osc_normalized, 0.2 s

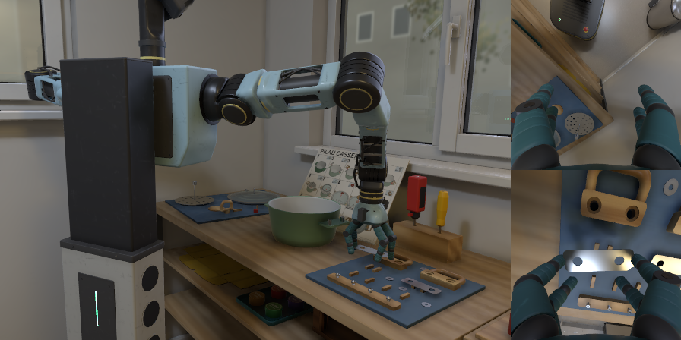R 273 -508 62, 0 0 -100, -30 -95 0, 87, tips 19 -47 131, 19 55 131, -19 38 131, -19 -36 132. L 349 286 289, -1 0 -100, -30 95 0, 112, tips 19 66 131, 19 -66 131, -19 -66 131, -19 66 131. Base. Camera -799 -678 446, 89 42 -16, 42 -91 1

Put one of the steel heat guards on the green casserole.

[0.096, 0.084, 0.121, -0.003, 0.000, 0.309, -0.29, 0.000, -0.016, 0.000, 0.000, 0.041, -0.005, 0.000, 0.037, 0.000, 0.000, -0.037, 0.001, 0.000, 0.000, 0.000, 0.000, 0.000, 0.000, -1.00, 0.000, 0.000, 0.000, 0.000, 0.000, 0.000, 0.000, 0.000, 0.000, 0.000, 0.000, 0.000, 0.000, 0.000, 0.000]
